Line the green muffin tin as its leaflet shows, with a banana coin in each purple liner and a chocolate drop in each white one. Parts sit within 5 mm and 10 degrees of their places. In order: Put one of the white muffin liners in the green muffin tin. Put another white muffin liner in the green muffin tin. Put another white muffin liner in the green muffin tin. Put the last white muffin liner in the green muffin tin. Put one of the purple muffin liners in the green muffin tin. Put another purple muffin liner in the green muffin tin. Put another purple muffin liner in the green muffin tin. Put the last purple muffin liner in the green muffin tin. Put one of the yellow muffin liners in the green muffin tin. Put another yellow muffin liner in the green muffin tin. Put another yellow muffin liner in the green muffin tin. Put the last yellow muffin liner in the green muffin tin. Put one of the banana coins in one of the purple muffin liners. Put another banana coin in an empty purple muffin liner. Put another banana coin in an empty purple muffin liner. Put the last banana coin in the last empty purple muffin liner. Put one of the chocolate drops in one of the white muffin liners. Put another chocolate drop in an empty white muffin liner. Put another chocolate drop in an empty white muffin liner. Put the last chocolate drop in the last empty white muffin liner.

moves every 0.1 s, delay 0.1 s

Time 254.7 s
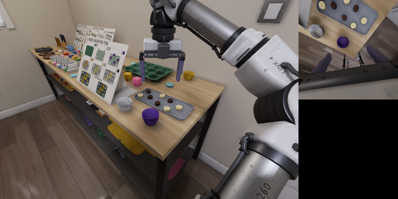C534 R505551354499600500600501500110e554534292 E499534

hold
R500499500
R500496500e500496500
R500492500e500491500
R500488500e500487500
R500485500e500484500
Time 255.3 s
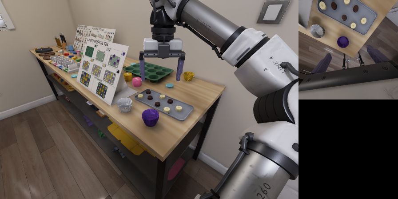C534 R505550355499600500600501500110e554533292 E499534

R500481500e500481500
R500477500e499479500
R500475500e498478501
R500477500e499479501
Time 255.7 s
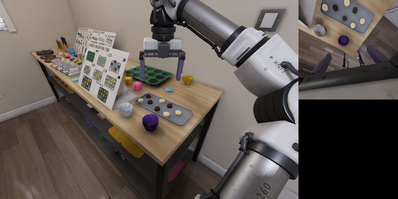C534 R505549355499600500600501500110e554533293 E499534

R500478500e500479500
R500479500e500479500
R500479500e500479500
R500480500e500479500
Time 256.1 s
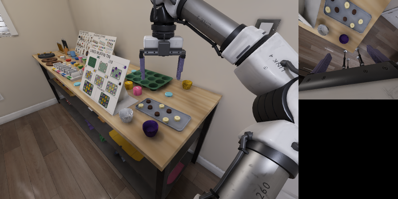C534 R505549354499600500600501500110e554533293 E499534

R500479500e500479500
R500480500e500479500
R500479500e500479500
R500480500e500480500
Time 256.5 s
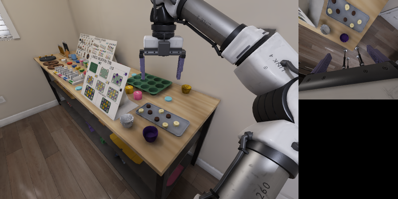C534 R505549355499600500600501500110e554532293 E499534

R500481500e500480500
R500480500e500480500
R500479500e500480500
R500480500e500480500
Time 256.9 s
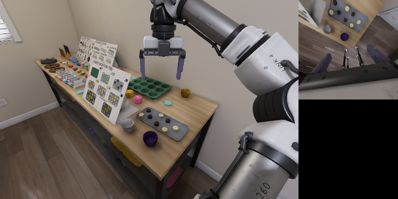C534 R505549354499600500600501500110e554533293 E499534

R500481500e500480500
R500480500e500480500
R500480500e500480500
R500481500e500480500
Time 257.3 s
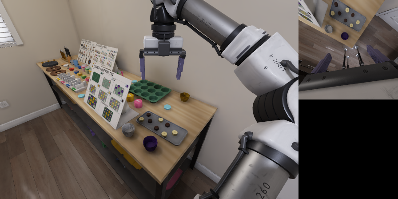C534 R505549354499600500600501500110e554532293 E499534

R500481500e500480500
R500480500e500480500
R500479500e500480500
R500480500e500480500
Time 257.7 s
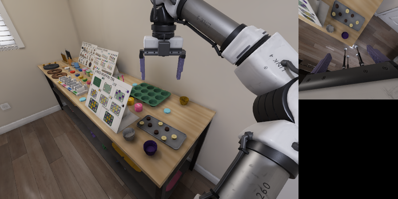C534 R505549354499600500600501500110e554534292 E499534

R500481500e500481500
R500481500e500481500
R500481500e500481500
R499481500e500481500
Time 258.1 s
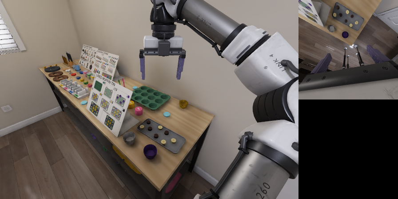C534 R505549354499600500600501500110e554532292 E499534

R500482500e500481500
R500482500e501481500
R500483500e502481500
R500486500e502483500
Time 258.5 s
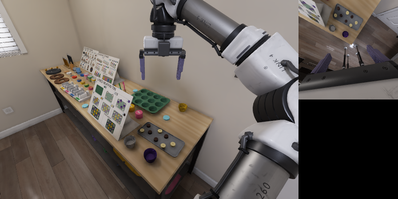C534 R505549354499600500600501500110e554533292 E499534

R500491500e502489500
R500495500e501495500
hold
hold
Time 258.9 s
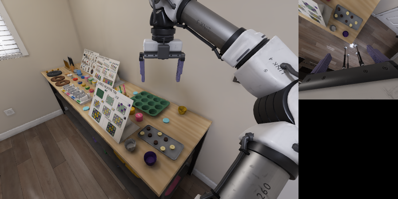C534 R505551354499600500600501500110e555535293 E499534

E501501
E517510
R500500500 E545526
E579546
E603560
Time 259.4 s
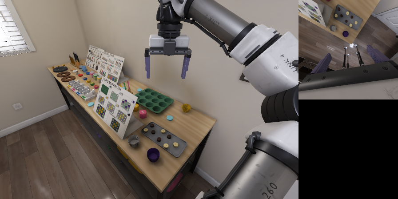C536 R513550354499600500600501493110e558534289 E503536

E610564
E595556
E564538
hold
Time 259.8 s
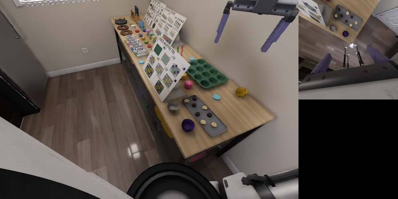C552 R568545333499600500585501448110e578529255 E531552

hold
hold
hold
hold
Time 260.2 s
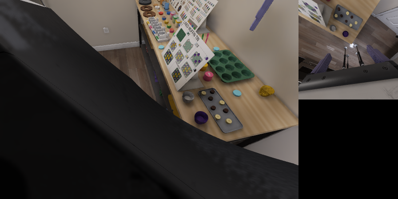C555 R575544328499600500581501442110e579528249 E535555

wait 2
B500501499
B501503498
B502505497
B503507496
B503509495
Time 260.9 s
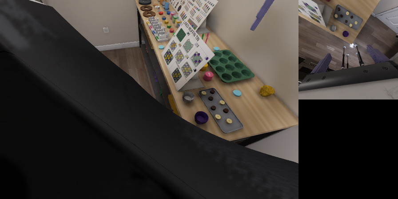C555 R575544328499600500581501442110e579528249 E535555

B504512493
B505514492
B506516490
B507518489
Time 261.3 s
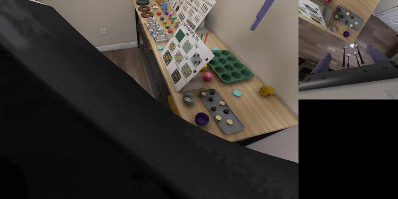C555 R575544328499600500581501442110e579528249 E535555

B508520488
B508522487
B509524486
B510525485
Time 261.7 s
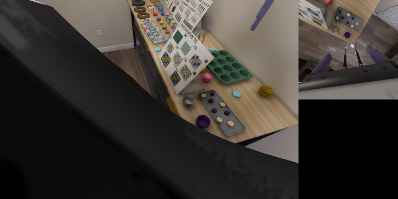C555 R575544328499600500581501442110e579528250 E535555

B511527483
B511529482
B512531481
B512533480
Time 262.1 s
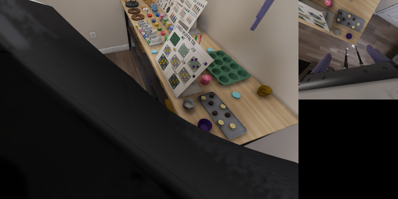C555 R575544328499600500581501442110e579528250 E535555

B513534479
B514536479
B515537478
B515538477
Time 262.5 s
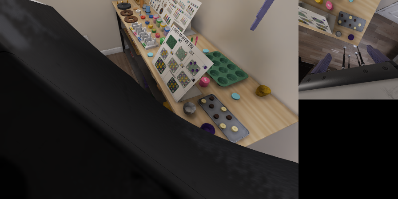C555 R575544328499600500581501442110e578528250 E535555

B515539476
B515540476
B516541475
B517543474
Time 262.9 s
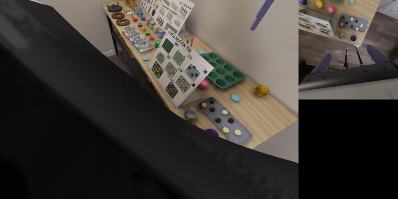C555 R575544328499600500581501442110e579528249 E535555

B517544474
B517544474
B517544473
B518544472
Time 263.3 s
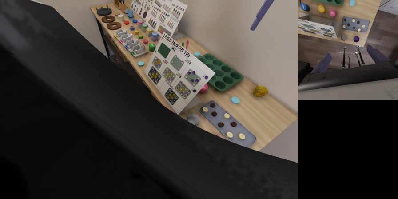C555 R575544328499600500581501442110e579528250 E535555

B518545473
B518546473
B518546472
B518546472
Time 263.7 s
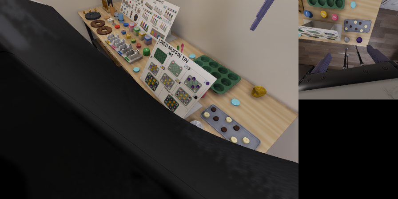C555 R575544328499600500581501442110e578528250 E535555

B518545472
B518545473
B518545473
B517545473
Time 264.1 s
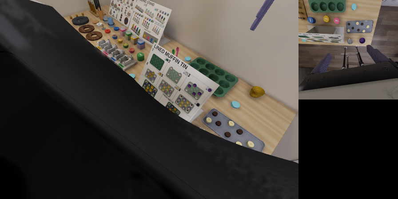C555 R575544328499600500581501442110e578528250 E535555

B517545473
B517544473
B517543474
B517542474
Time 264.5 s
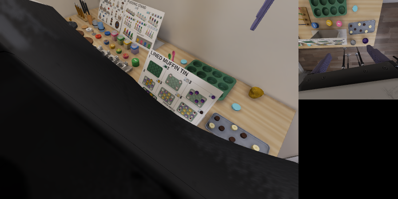C555 R575544328500600500581501442110e579528250 E535555

B516541475
B516540476
B515540476
B515539476
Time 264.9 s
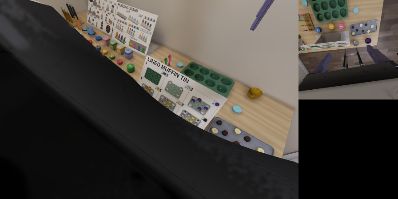C555 R575544328499600500581501442110e579528250 E535555

B514537478
B514535479
B513534479
B513533480
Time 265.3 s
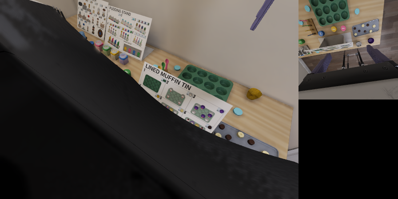C555 R575544328499600500581501442110e579528250 E535555

B512531481
B511529482
B511528483
B510526485
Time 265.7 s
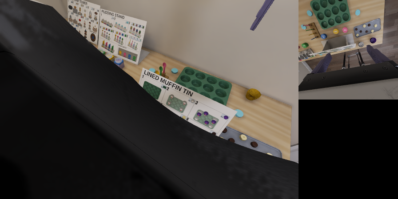C555 R575544328499600500581501442110e579528250 E535555

B509524486
B508522487
B508520488
B507518489
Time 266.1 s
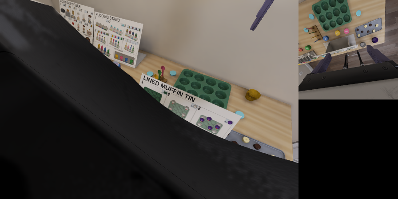C555 R575544328499600500581501442110e579528249 E535555

B506516490
B505514491
B504512493
B503509495
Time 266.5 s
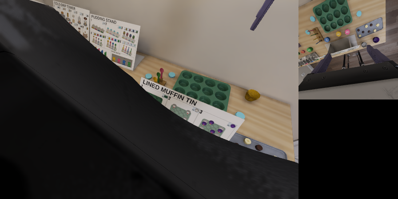C555 R575544328500600500581501442110e579528249 E535555

B503507496
B502505497
B501503498
hold
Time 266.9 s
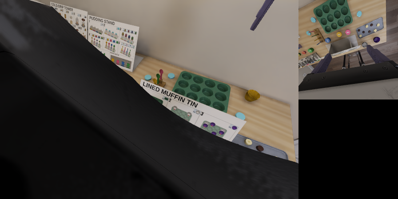C555 R575544328499600500581501442110e579528249 E535555

hold
hold
hold
hold
